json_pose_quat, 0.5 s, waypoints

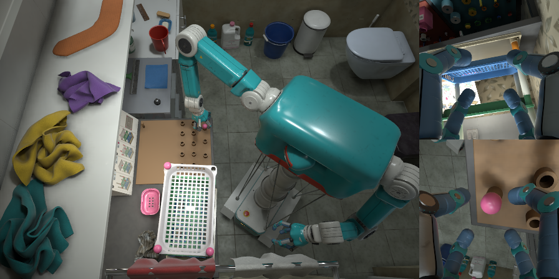R 70 -496 76, -12 16 -98, -12 -98 -15, 54, tips 0 -33 123, 34 0 123, 0 34 123, -33 0 123. L 353 79 200, 37 -53 -76, 46 82 -34, 50, tips 0 32 123, 32 0 123, 0 -32 123, -32 0 123. Base. Camera 601 -95 1316, -35 -24 -91, -59 81 1
{"right": {"position": [0.070, -0.496, 0.076], "rotation": [0.079, -0.993, 0.057, 0.064], "gripper": 0.054, "thumb": [0.000, -0.033, 0.123], "index": [0.034, 0.000, 0.123], "middle": [0.000, 0.034, 0.123], "ring": [-0.033, 0.000, 0.123]}, "left": {"position": [0.353, 0.079, 0.200], "rotation": [0.250, 0.186, 0.920, -0.236], "gripper": 0.050, "thumb": [0.000, 0.032, 0.123], "index": [0.032, 0.000, 0.123], "middle": [0.000, -0.032, 0.123], "ring": [-0.032, 0.000, 0.123]}, "base": [0.000, 0.000, 0.000]}

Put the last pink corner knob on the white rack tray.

{"right": {"position": [0.066, -0.494, 0.069], "rotation": [0.076, -0.993, 0.057, 0.067], "gripper": 0.045, "thumb": [0.000, -0.026, 0.123], "index": [0.027, 0.000, 0.123], "middle": [0.000, 0.027, 0.123], "ring": [-0.026, 0.000, 0.123]}, "left": {"position": [0.354, 0.079, 0.199], "rotation": [0.251, 0.186, 0.920, -0.236]}}
